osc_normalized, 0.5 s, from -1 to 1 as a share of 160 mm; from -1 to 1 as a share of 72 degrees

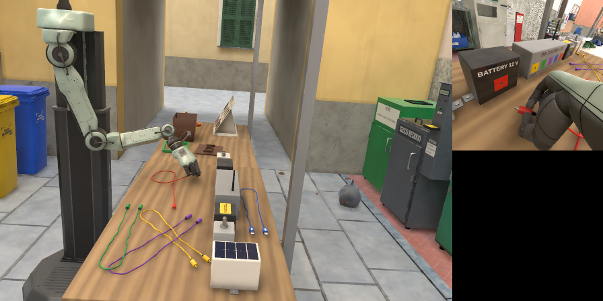R 8 604 29, -17 37 -91, 89 45 2, 0, tips 23 41 128, 25 68 130, 8 53 77, -14 51 69. Base. Camera 1723 696 697, -96 3 -29, 1 100 7

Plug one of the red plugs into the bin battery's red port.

[-0.001, 0.162, 0.129, -0.003, 0.002, -0.356, 1.00, 0.010, 0.050, -0.030, 0.013, -0.044, -0.030, 0.000, 0.005, -0.010, 0.000, 0.000, 0.000, 0.000, 0.000, 0.000]
